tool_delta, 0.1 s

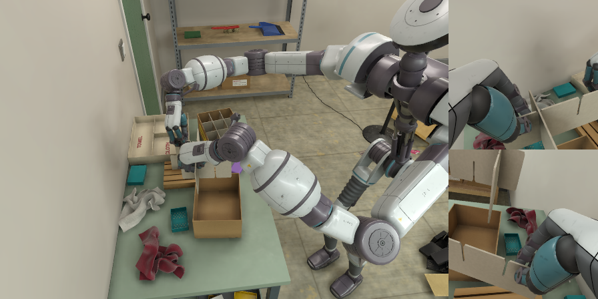R -178 847 995, 26 96 -11, -31 -3 -95, 0, tips 22 48 153, 31 65 154, 6 66 154. L -102 728 736, -6 92 39, 100 7 0, 0, tips 22 -49 153, 29 -67 155, 7 -66 155. Base. Camera 1084, -1 67 74, 100 1 0

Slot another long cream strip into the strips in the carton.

R535489511490499527500t503522491i499486494m500492496 L499500500t502477491i500515494m500509496 B500500500
